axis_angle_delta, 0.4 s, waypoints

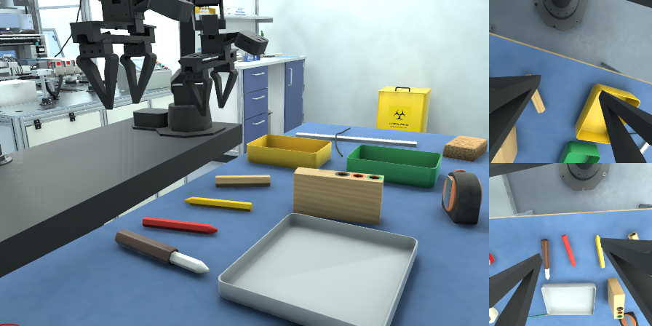R 323 -142 1033, 5 -4 -100, -10 99 -4, 66. L 343 96 984, 1 6 -100, 5 100 6, 66. Camera 732 -636 1123, -39 87 -30, 92 40 -2

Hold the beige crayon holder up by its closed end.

right position: 0.0 0.0 0.0; rotation: -0.31 -0.92 0.24 0.1
left position: 0.0 0.0 0.1; rotation: -0.01 0.05 -1.00 3.0
